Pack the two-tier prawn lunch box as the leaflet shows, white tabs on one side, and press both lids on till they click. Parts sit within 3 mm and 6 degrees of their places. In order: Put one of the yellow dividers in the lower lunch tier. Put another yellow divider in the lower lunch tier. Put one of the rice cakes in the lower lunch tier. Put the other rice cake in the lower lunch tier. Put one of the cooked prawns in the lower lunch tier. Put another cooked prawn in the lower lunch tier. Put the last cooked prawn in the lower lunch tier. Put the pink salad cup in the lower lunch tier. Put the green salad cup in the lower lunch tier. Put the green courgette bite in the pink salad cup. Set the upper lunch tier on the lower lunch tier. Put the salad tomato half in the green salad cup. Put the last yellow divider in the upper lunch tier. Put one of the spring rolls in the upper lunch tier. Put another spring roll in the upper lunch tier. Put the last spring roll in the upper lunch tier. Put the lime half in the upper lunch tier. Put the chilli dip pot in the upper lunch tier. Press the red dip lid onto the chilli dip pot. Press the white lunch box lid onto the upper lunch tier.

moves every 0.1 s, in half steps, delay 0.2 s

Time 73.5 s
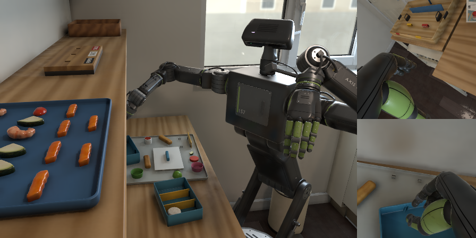C523 R433661544502594466401506511004t515532624i516559626m506544574r490540566l479539559e487601628 L575594422500600500542500591096t515512623i521394624m504394625r487393622l472396602e646587423

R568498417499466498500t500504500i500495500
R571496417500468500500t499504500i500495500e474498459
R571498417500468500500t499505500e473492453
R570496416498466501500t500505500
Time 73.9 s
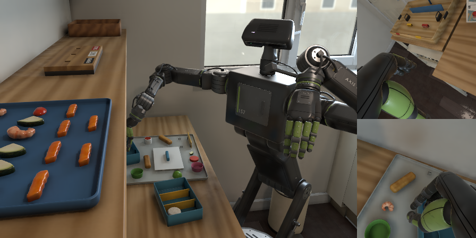C523 R448661526511594468401507486000t515537624i516553626m506544574r490540566l479539559e482602620 L575594422500600500542500591096t515512623i521394624m504394625r487393622l472396602e646587423

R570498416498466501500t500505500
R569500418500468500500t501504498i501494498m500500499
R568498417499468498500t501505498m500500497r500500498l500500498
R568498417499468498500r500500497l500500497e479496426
